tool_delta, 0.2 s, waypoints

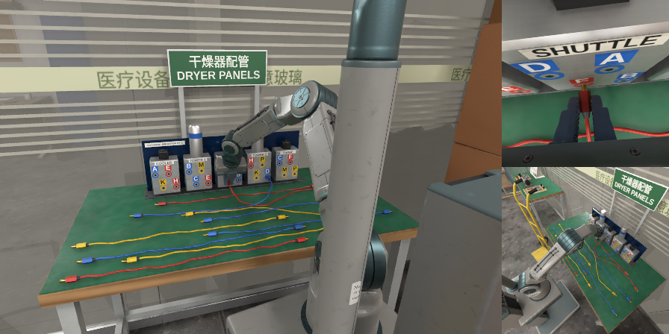R -85 485 1104, -13 86 49, 97 0 26, 14. Camera 535, 0 36 93, 100 -1 0

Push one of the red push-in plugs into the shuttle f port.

R510500506500501500486
